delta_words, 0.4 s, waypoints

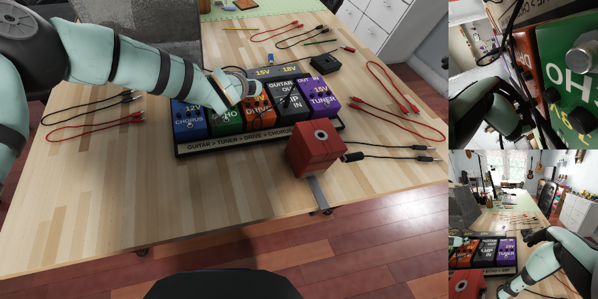R 363 202 256, -62 76 16, 25 0 97, 81, tips 13 -10 103, 18 89 104, 3 90 105. L 61 393 469, -15 51 84, -99 -10 -11, 3, tips 15 -28 90, 15 -50 93, 5 -38 53. Base. Head -1 44. Camera 472, 0 84 54, 100 0 0

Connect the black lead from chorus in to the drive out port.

R right 0 tipaway 0 L right 0 tipaway 0 open 13t499509500i499490498m500501505 B500500500
